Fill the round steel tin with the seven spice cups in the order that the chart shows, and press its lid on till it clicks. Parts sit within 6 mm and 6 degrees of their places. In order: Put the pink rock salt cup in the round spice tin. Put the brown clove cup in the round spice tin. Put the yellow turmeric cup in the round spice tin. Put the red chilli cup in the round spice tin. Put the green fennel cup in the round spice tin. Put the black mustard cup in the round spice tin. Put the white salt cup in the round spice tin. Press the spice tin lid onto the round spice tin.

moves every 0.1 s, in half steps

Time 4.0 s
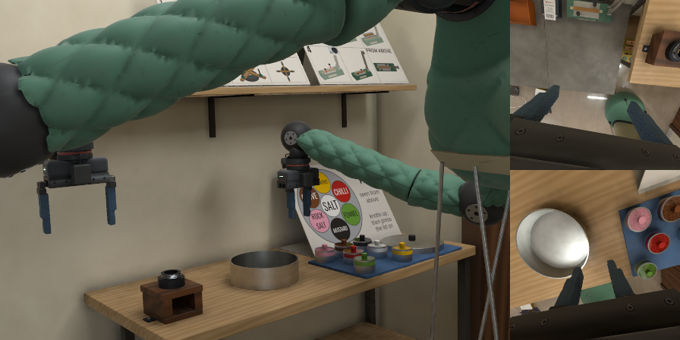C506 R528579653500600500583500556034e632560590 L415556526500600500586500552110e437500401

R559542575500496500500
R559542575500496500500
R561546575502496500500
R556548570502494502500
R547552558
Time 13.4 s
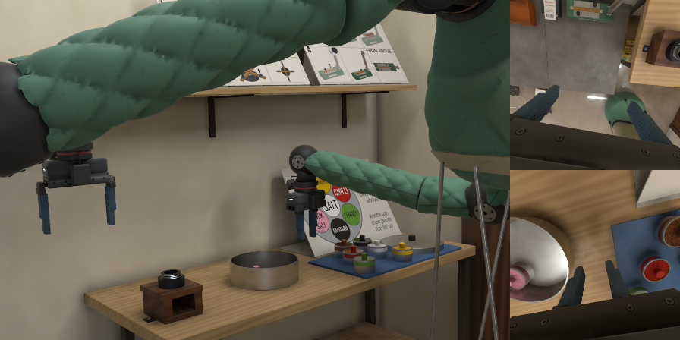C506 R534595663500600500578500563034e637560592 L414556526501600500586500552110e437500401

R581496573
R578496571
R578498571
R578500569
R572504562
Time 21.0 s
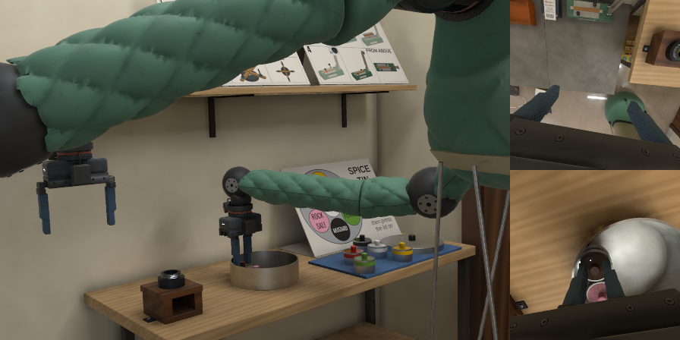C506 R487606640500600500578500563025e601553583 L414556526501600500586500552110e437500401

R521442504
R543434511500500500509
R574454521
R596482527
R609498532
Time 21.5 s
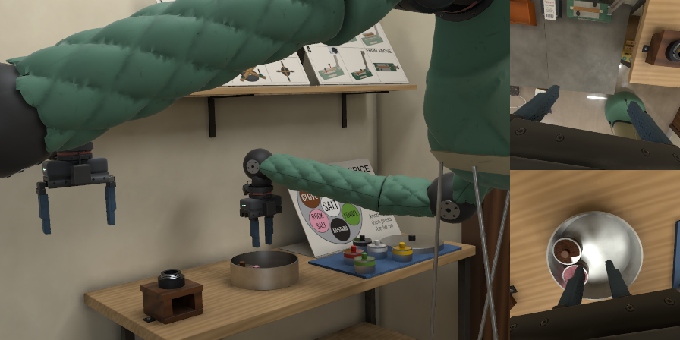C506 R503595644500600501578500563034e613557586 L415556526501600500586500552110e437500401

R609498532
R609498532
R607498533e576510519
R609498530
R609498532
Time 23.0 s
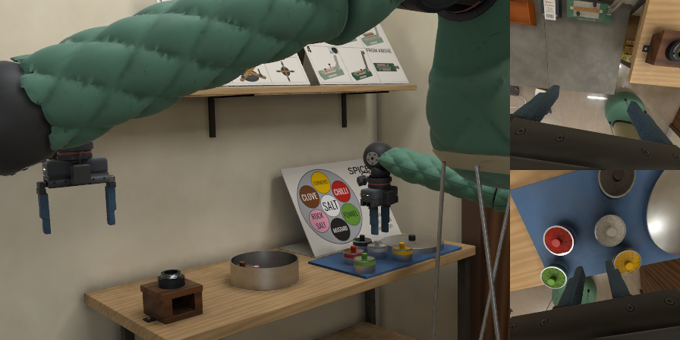C506 R588595669500600500578500563034e682562589 L414556526501600500586500552110e437500401

R591510526
R572518520
R546522513
R524520505
R509512502
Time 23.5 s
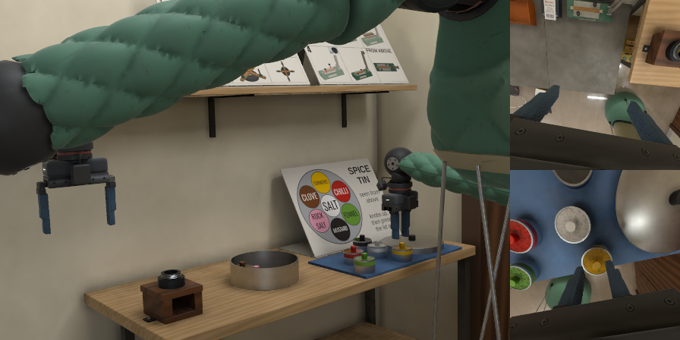C506 R601601673500600500578500563034e693561587 L414556526501600500586500552110e437500401

hold
R502498500
hold
R503500497
R505508497
R508518498
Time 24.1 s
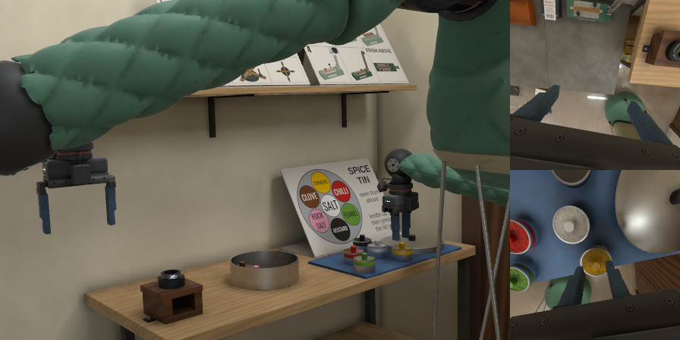C506 R601601673500600500578500563034e693561586 L414556526501600500586500552110e437500401

R508522498
R504520499
R502514500
R502508500
hold
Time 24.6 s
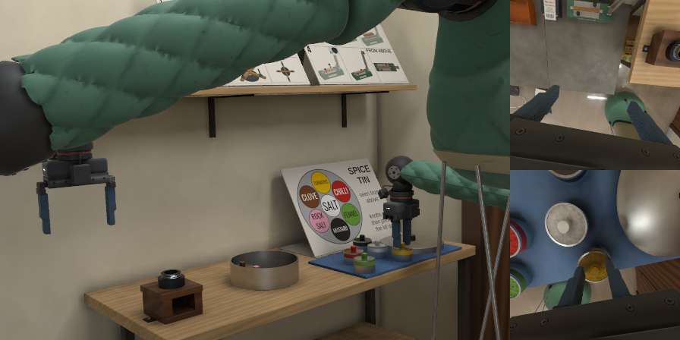C506 R602606673500600500578500563034e693561585 L414556526501600500586500552110e437500401

R503500497
R504498499500500500466
hold
hold
hold
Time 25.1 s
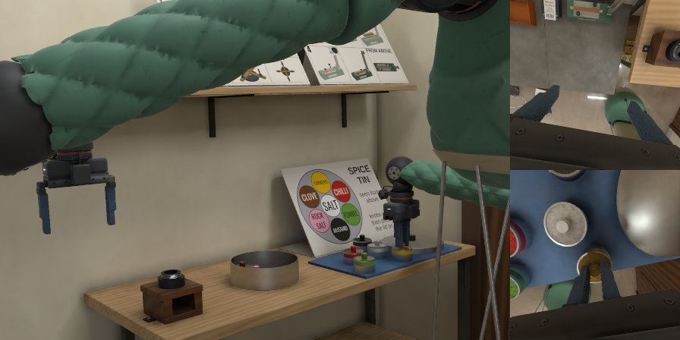C506 R602607673500600500578499563018e693562585 L414556526501600500586500552110e437500401

hold
hold
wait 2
R502480500
R502458498
R500430498
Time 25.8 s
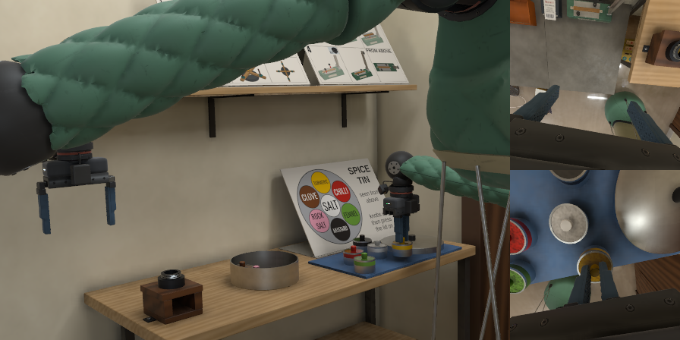C506 R602601673501600500578499563015e693561586 L414556526501600500586500552110e437500401

R491412498
R463418491
R431438484
R408468481
R398488481
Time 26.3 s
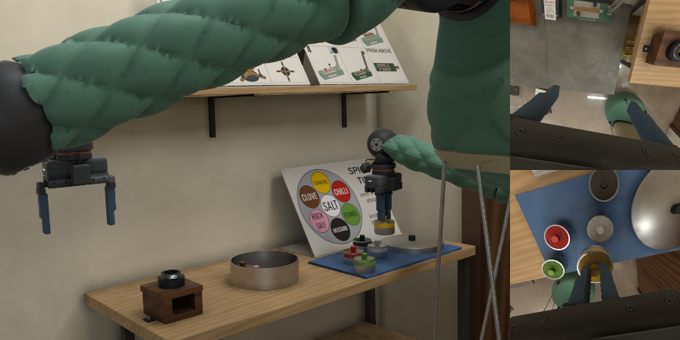C506 R586586670501600500578499563015e684559592 L414556526501600500586500552110e437500401

R393496480
R397496479500500502500
R397496477
R397498477
R395496477
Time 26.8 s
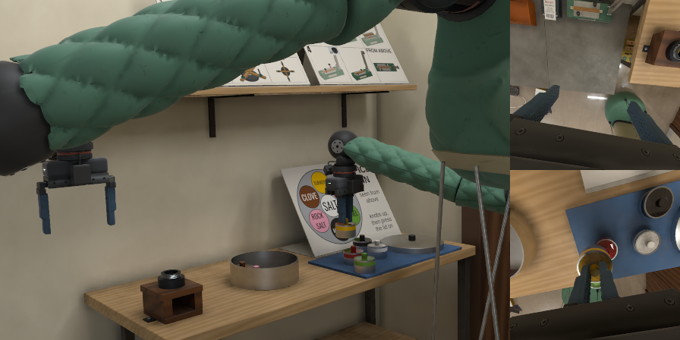C506 R560586665500600500578500563015e661560594 L414556526501600500586500552110e437500401

R393498478
R395496479
R395496479
R395496477
R395494477
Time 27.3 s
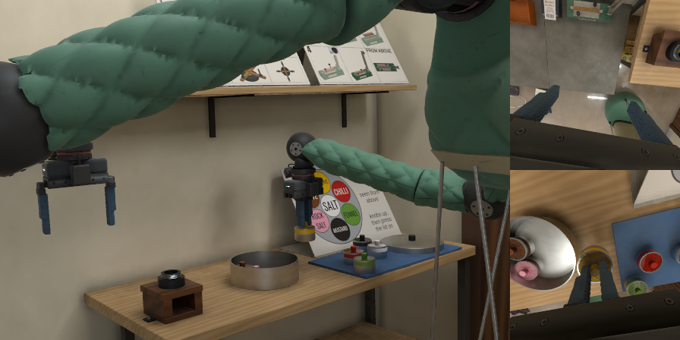C506 R528586659500600500578500563015e636558595 L414556526501600500586500552110e437500401

R397496479
R395496479
R397496479
R401498478
R419506482
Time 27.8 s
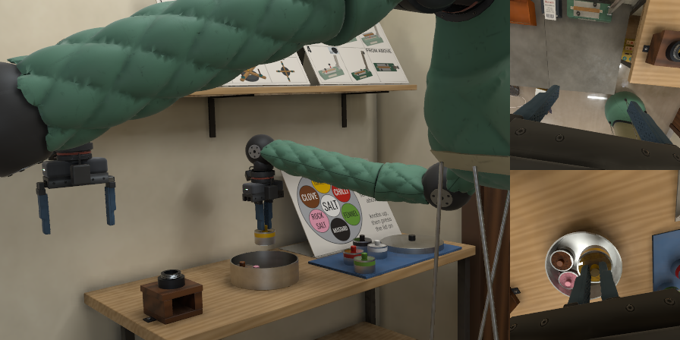C506 R500587654500600500578500563015e612551593 L414556526501600500586500552110e437500401

R438514487
R465520491
R487518495
R500510500
R502500500
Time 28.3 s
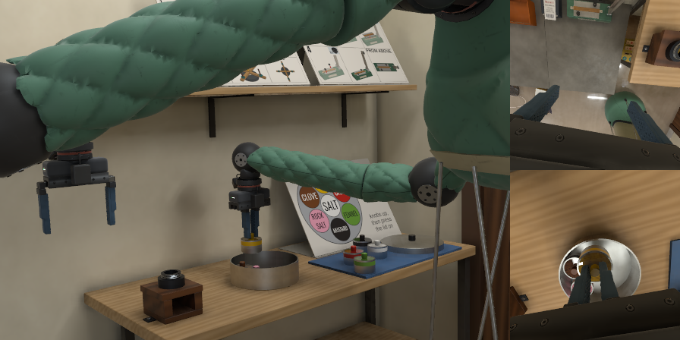C506 R493591653500600500578500563015e604548591 L414556526501600500586500552110e437500401

hold
hold
R502508500
R502520500
R502530500
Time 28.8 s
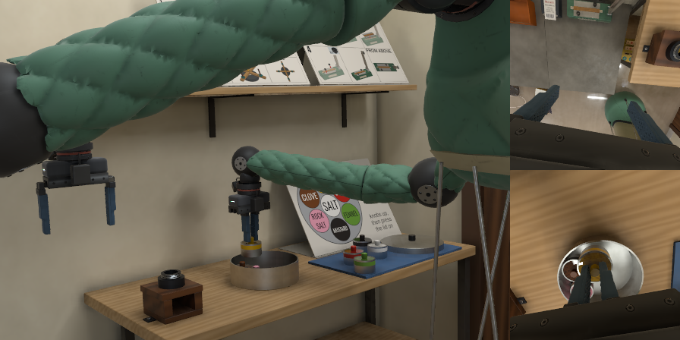C506 R493594653500600500578500563015e604548591 L414556526501600500586500552110e437500401

R500532502
R500536502
R502536500
R502534498
R502530498
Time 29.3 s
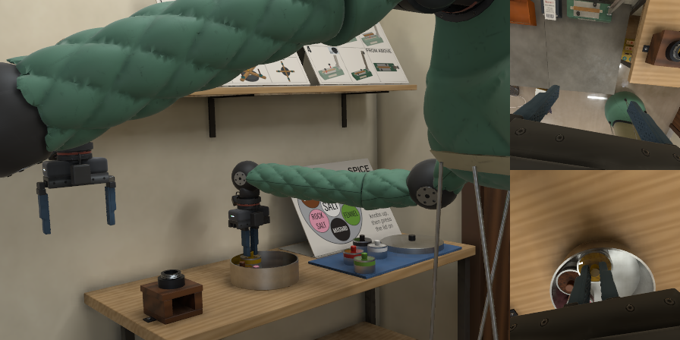C506 R492605653500600500578500563015e603549589 L414556526501600500586500552110e437500401

R502522500
R504512499
R504502499
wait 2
R504498499500500500510
hold
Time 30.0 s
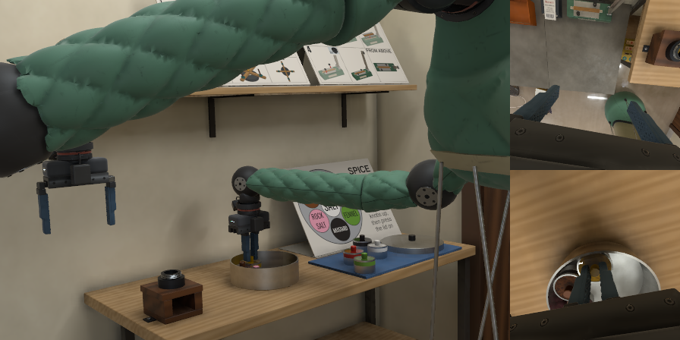C506 R492608653500600500578500563015e602549589 L414556526501600500586500552110e437500401

hold
hold
R502486500
R502468498
R515448501e499486516
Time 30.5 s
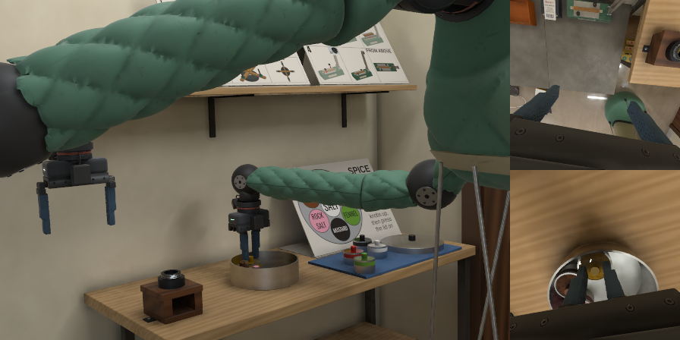C506 R492605653500600500578500563025e602549589 L414556526501600500586500552110e437500401

R536434507
R566444515500500500509
R594470517
R611492521
R613500523
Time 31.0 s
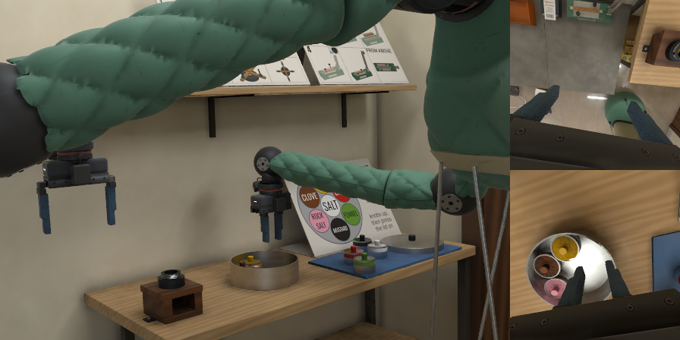C506 R511595657500600501578500563034e620555593 L415556526501600500586500552110e437500401

R611500521
R611498521
R613498521
R611498523
R613500521
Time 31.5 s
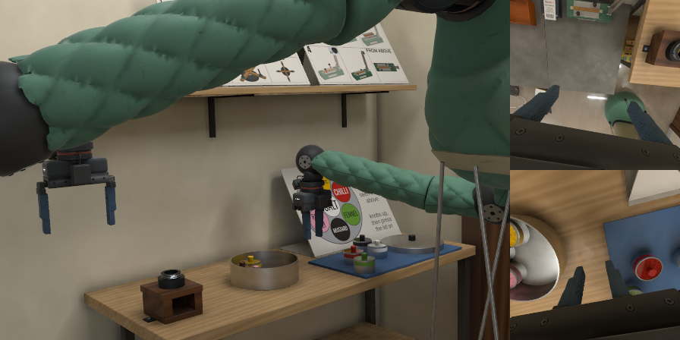C506 R540595663500600501578500563034e644560593 L414556526501600500586500552110e437500401

R615498523
R605504521e573500507
R590514518e560498504
R564520513
R534522505
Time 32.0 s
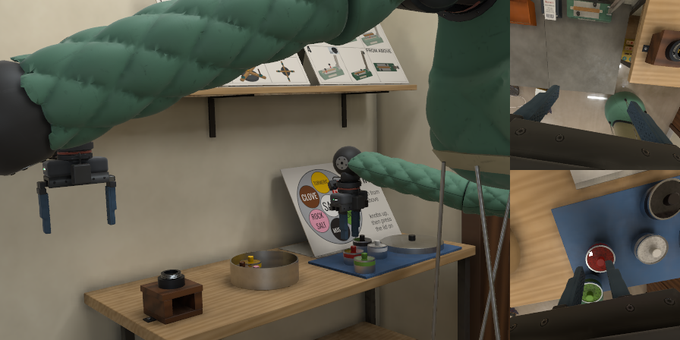C506 R564598668500600500578500563034e665562592 L415555526500600500586500552110e437500401

R513518501
hold
R504500499
hold
hold
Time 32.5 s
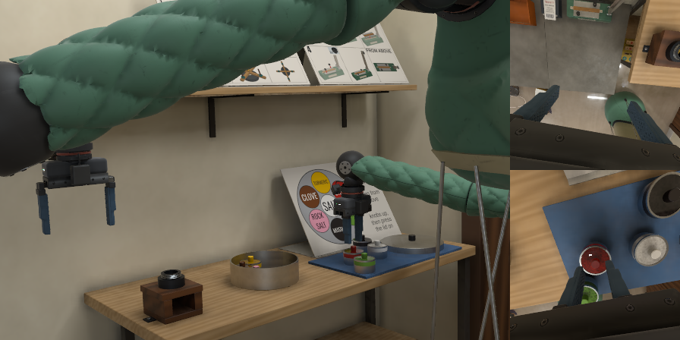C506 R566601668500600500578500563034e666562591 L414556526501600500586500552110e437500401

hold
R502508500
R502518502
R502522502
R502518502
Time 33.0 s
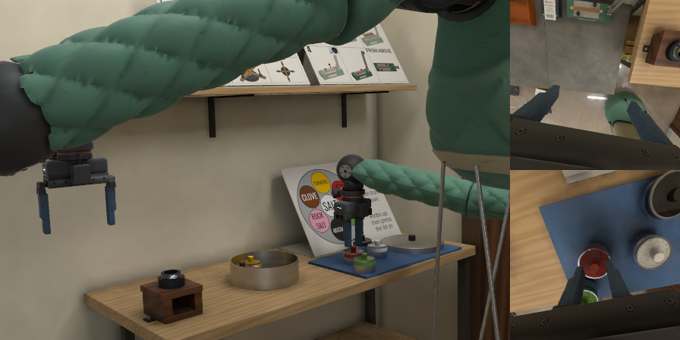C506 R566604668500600500578500563034e666563591 L414556526501600500586500552110e437500401

R502514500
R502508500
hold
hold
R502498498500500500466
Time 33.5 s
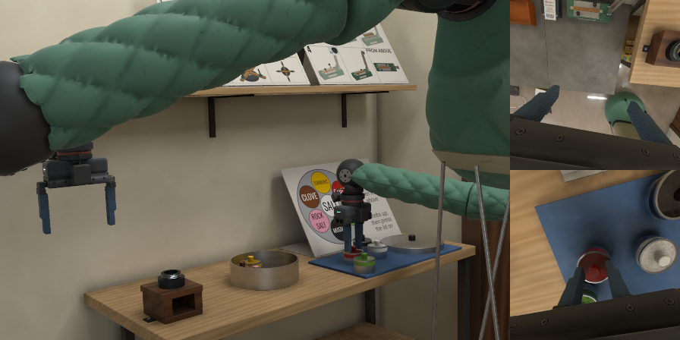C506 R566607669500600500578500563034e666563590 L414556526501600500586500552110e437500401

hold
hold
hold
hold
hold
R504480499
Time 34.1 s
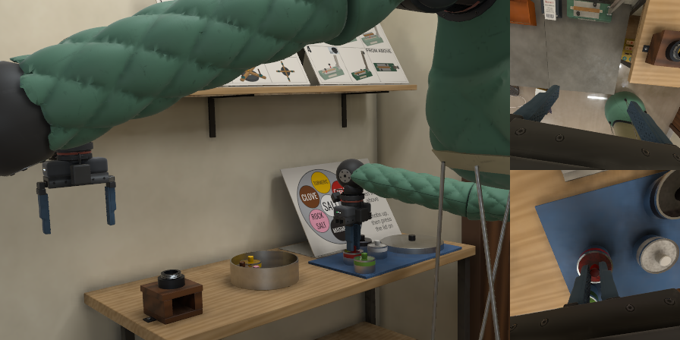C506 R566607668500600500578500563015e666563590 L414556526501600500586500552110e437500401

R502458500
R500432500
R495416497
R469420490
R437432485
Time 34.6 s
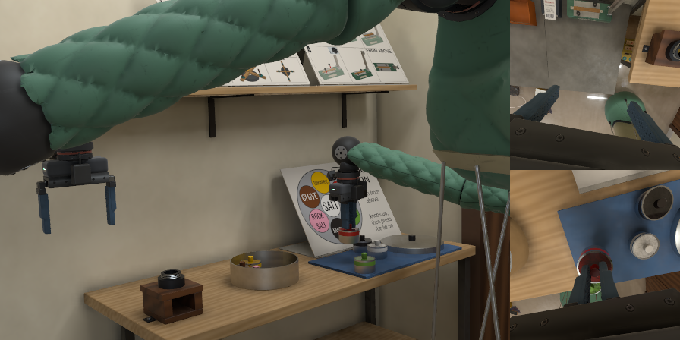C506 R563591668500600500578500563015e663561594 L415556526500600500586500552110e437500401

R414462479
R401484476
R398496473
R399496474500502502500
R400496474
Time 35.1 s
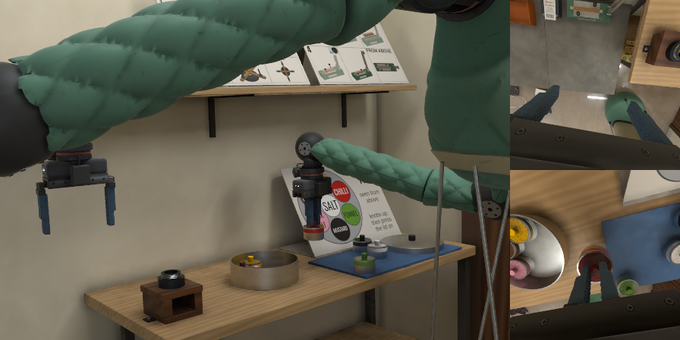C506 R537586662501600500578500562015e642558595 L414556526501600500586500552110e437500401

R400496474500500502500
R405498475
R407500477
R424508481
R441516484
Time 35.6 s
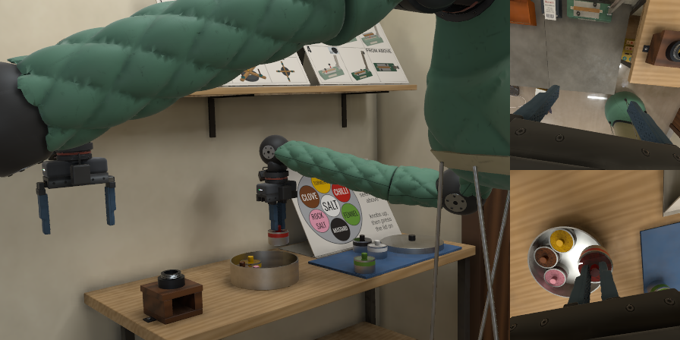C506 R512587656500600500578500562015e621554594 L414556526501600500586500552110e437500401

R467520491
R489516496
R500508498
hold
hold
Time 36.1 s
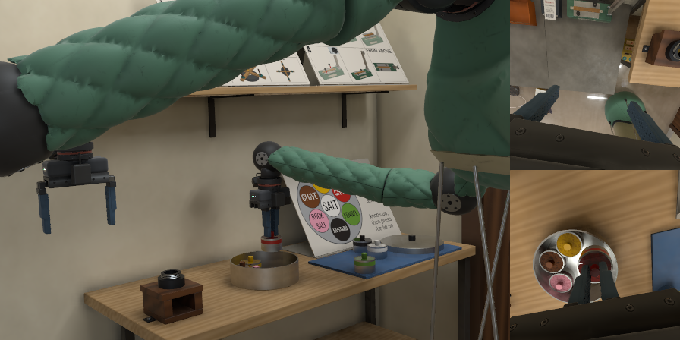C506 R507591655500600500578500562015e617553592 L415556526500600500586500552110e437500401

hold
R502508500
R504520499
R506530501
R505534503
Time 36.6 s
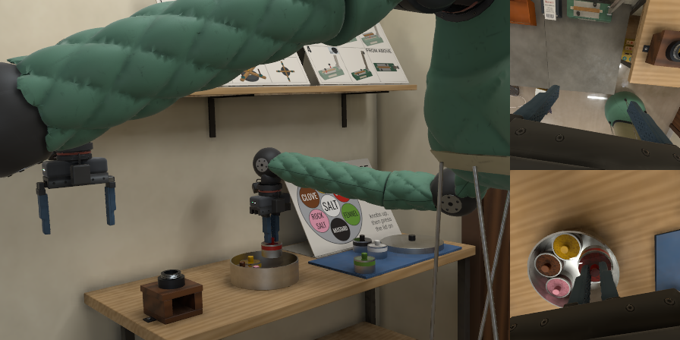C506 R507597655500600500578500562015e617554592 L414556526501600500586500552110e437500401

R502538502
R502538500
R502534500
R502530502
R500520500
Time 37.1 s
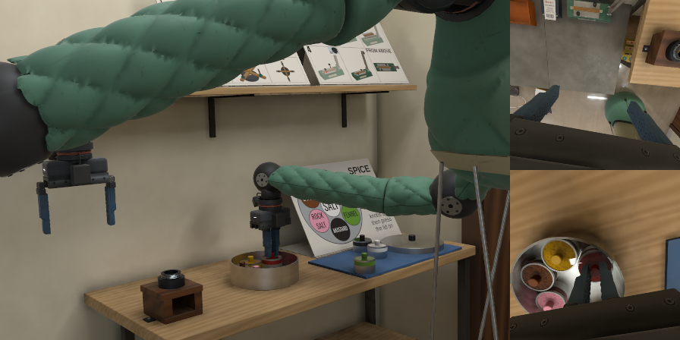C506 R507607656500600500578500562015e616555590 L414556526501600500586500552110e437500401

R502514500
hold
hold
R503500497500500500510
hold
hold
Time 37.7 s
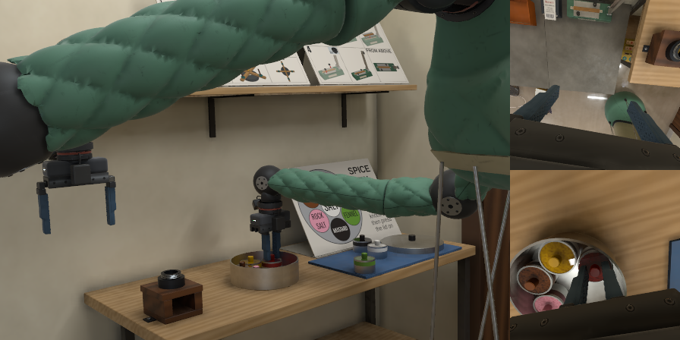C506 R507608656500600500578500562025e616555590 L414556526501600500586500552110e437500401

R502496500
R502492500
R502476500
R508458498
R526438497e512492516
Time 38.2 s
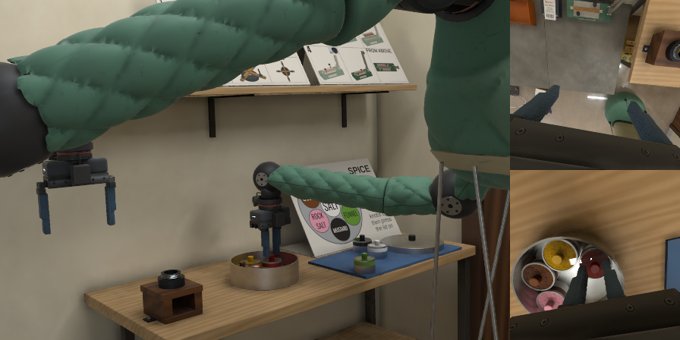C506 R507604656500600500578500562025e616555590 L414556526501600500586500552110e437500401

R552434493500500500509e534502517
R582454491
R605484486
R618498485
R618498487
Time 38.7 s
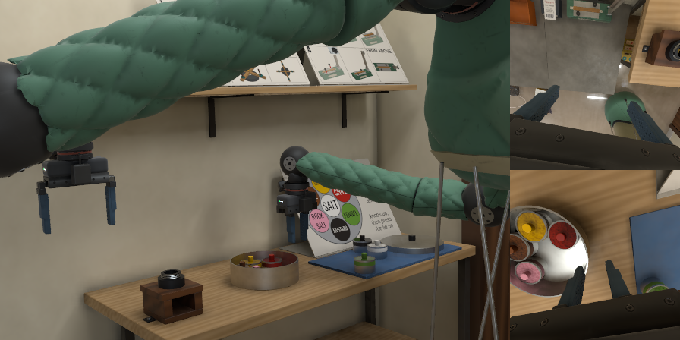C506 R528595653500600501578500563034e637562590 L415556526501600500586500552110e437500401

R616498486
R616500486
R616502486
R616504486
R601510487
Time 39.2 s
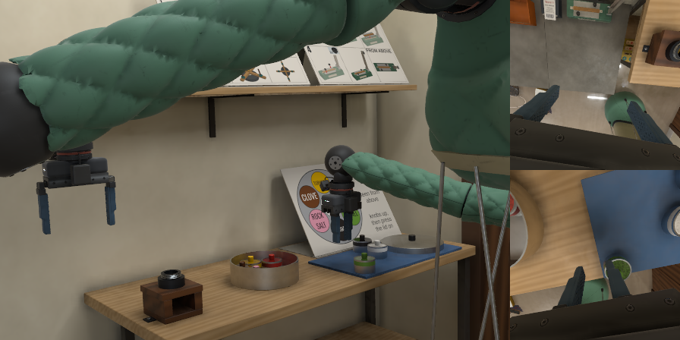C506 R555595649500600501578500563034e665567584 L414556526501600500586499552110e437500401

R581516489
R552522493
R524524497
R508514498
R504504499
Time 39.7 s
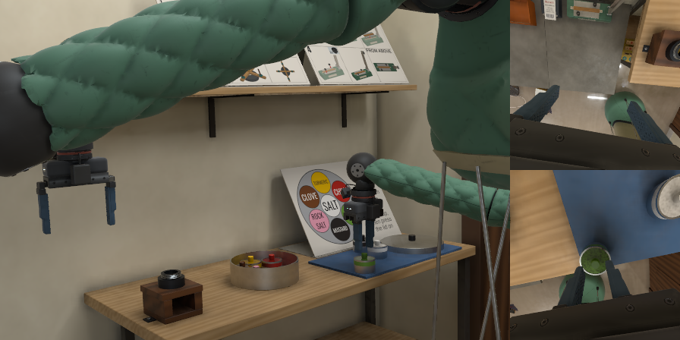C506 R570601647500600500578500563034e675569581 L414556526501600500586500552110e437501401

hold
hold
R504508499
R502518500
R502522500
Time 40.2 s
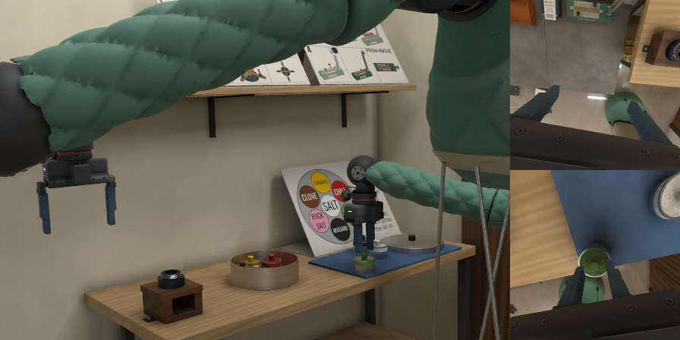C506 R570603647500600500578500562034e676569580 L414556526501600500586500552110e437501401

R502518500
R502514500
R502508500
hold
hold
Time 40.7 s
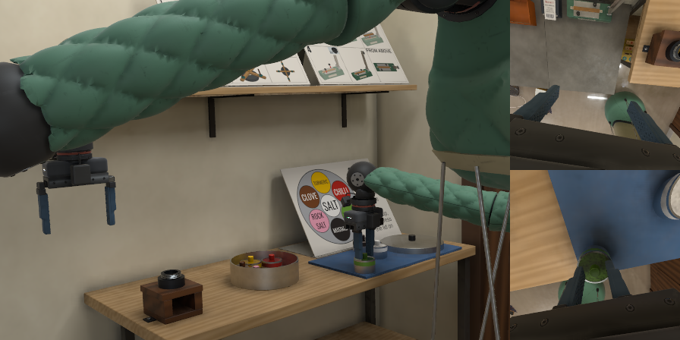C506 R570607647500600500578500562034e676569579 L414556526501600500586500552110e437501401

R502498498500500500466
hold
R502498500
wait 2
R504496499
hold
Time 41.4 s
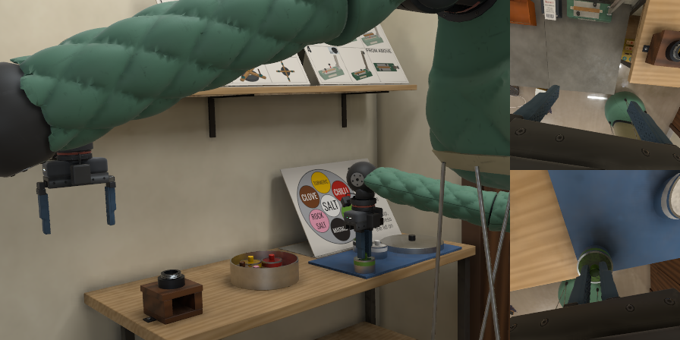C506 R570607647500600500578500562015e676569579 L414556526501600500586500552110e437501401

hold
hold
R502478500
R502456500
R498428500
R489410498
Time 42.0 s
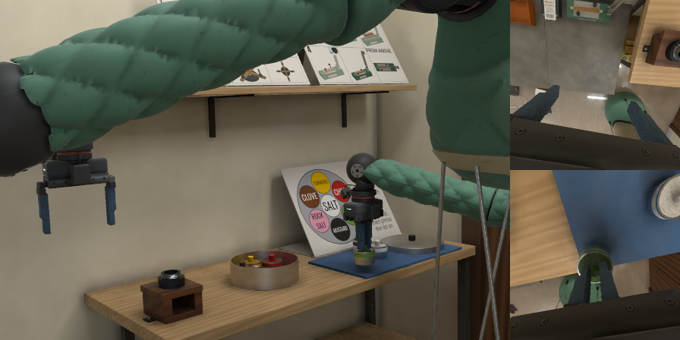C506 R570599647500600500578500562015e675568581 L414556526501600500586500552110e437501401

R458418497
R425440493
R400470491
R390486491
R392496490
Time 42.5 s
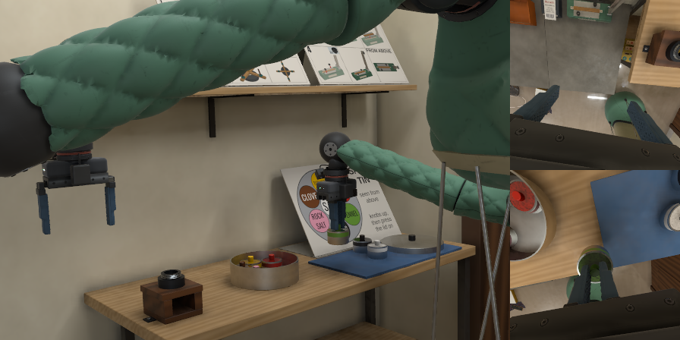C506 R549586646501600500578500562015e656566587 L414556526501600500586500552110e437501402

R394496492
R396496491
R400500491
R414508492
R431514494
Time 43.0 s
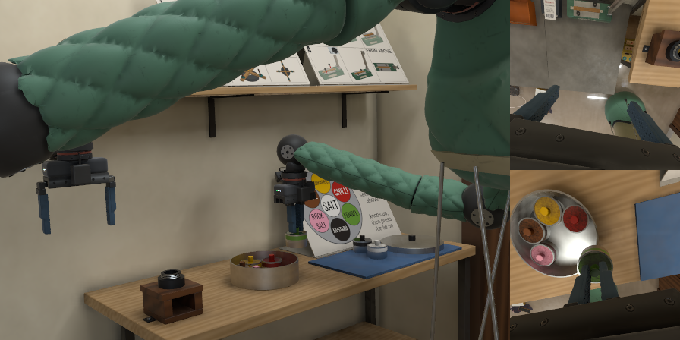C506 R522587644501600500578500563015e632561588 L414556526501600500586500552110e437500401

R460520496
R483518497
R500512498
hold
R504496499
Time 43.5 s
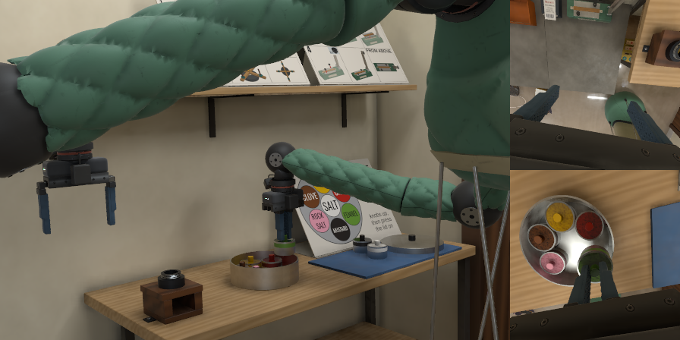C506 R516591644500600500578500562015e627561587 L414556526501600500586500552110e437500401

hold
R502498500
R502508500
R502520500
R504530499
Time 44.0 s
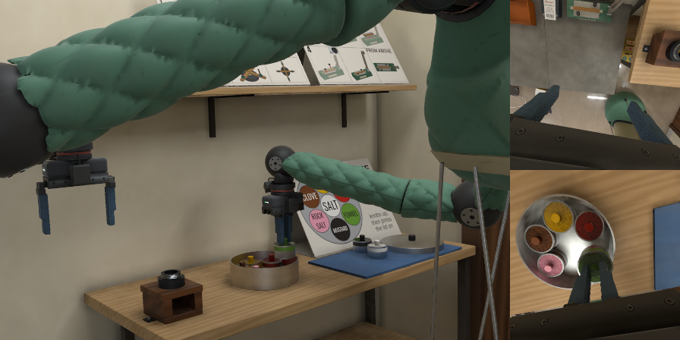C506 R515595644500600500578500563015e627561587 L414556526501600500586500552110e437500401

R506534501
R506536501
R504536501
R502536500
R502532500
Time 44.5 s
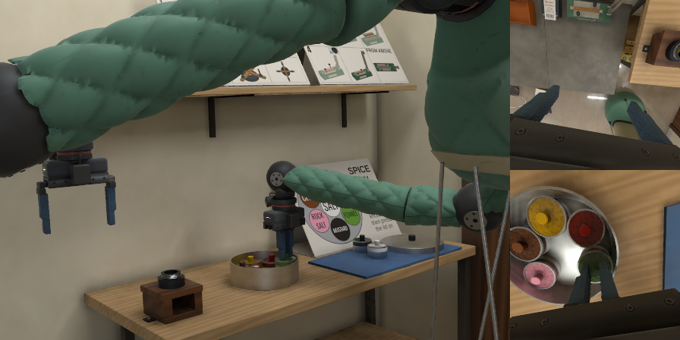C506 R516605644500600500578500562015e628563585 L414556526501600500586500552110e437500401

R502522500
R504514499
hold
hold
R502498500500500500510
hold
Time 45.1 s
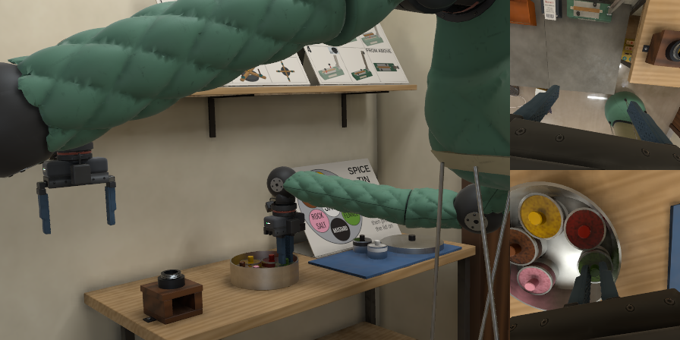C506 R516608644500600500578500562015e628563584 L414556526501600500586500552110e437500401

hold
hold
R504494499
R504478499
R506460501e491486516
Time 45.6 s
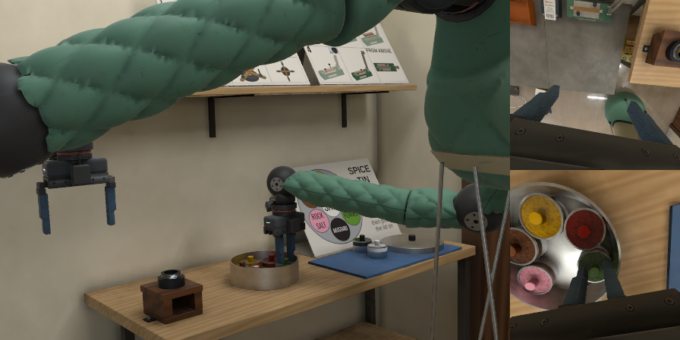C506 R516607644500600500578500563025e628563584 L414556526501600500586500552110e437500401

R517440513
R535434529500500500509
R556454552
R573482566
R586496578
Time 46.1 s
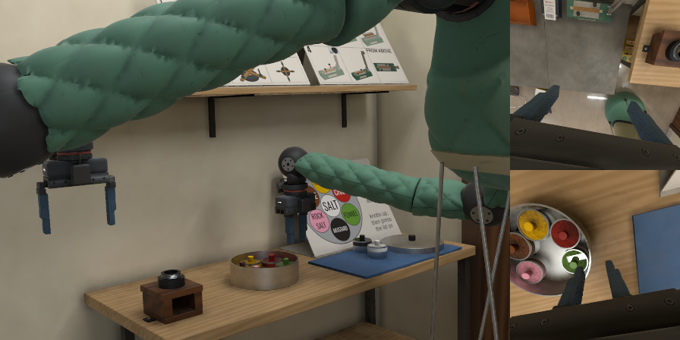C506 R527595654500600500578500562034e635560591 L414556526501600500586500552110e437500401

R586496578
R581496575
R582496577
R584498576
R583498574
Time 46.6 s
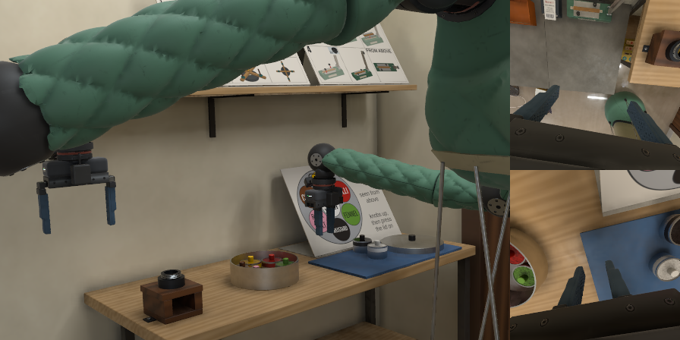C506 R548595674500600500578500563034e649557598 L414556526501600500586500552110e437500401

R586498578
R583498574
R583498574
R583500572
R569506563
